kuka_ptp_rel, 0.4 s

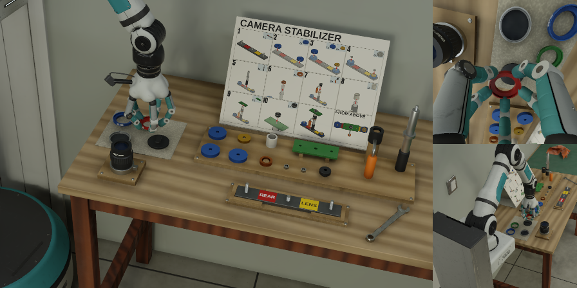R joints -8 48 97 1 35 -49, 608 81 890, 0 1 -100, 55 84 1, 44, tips 0 -30 146, 29 -10 146, 18 25 147, -17 23 146, -28 -9 146. Torso joints 776. Camera 1318 -1266 2001, -28 74 -61, 92 40 5

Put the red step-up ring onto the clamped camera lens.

PTP_REL {A1 5.42, A2 -3.89, A3 3.28, A4 0.07, A5 0.58, A6 -45.37}
GRIP(29.2)
SET_middle({middle_x 0.9, middle_y 0.0, middle_z 0.4})
